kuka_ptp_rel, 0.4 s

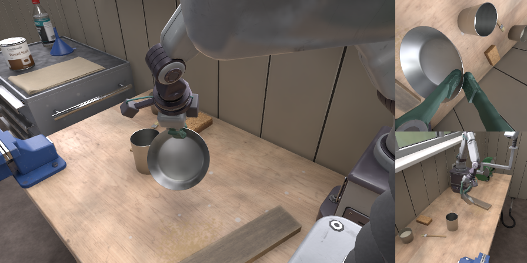R joints -39 37 104 -41 45 34, 394 192 211, 32 -35 -88, 52 -72 47, 3. Camera 16 519 558, 57 -58 -58, -73 -68 -3

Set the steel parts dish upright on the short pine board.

PTP_REL {A1 5.51, A2 -0.03, A3 1.93, A4 19.29, A5 -7.34, A6 -26.35}
GRIP(0.0)
